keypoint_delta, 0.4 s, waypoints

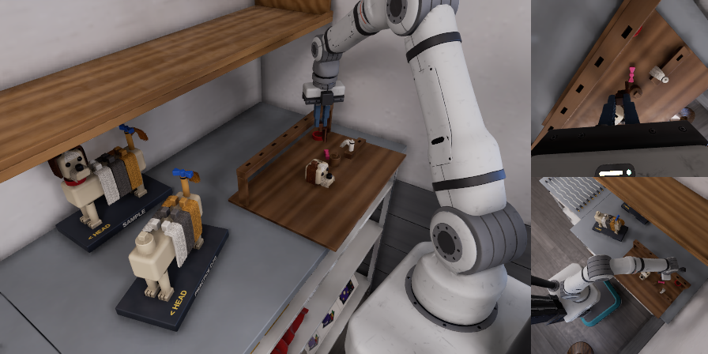R 153 552 1013, -1 100 2, 99 1 16, 13. Base. Camera 699, -1 60 80, 100 2 0

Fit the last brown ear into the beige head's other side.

R491524447522500496490498509
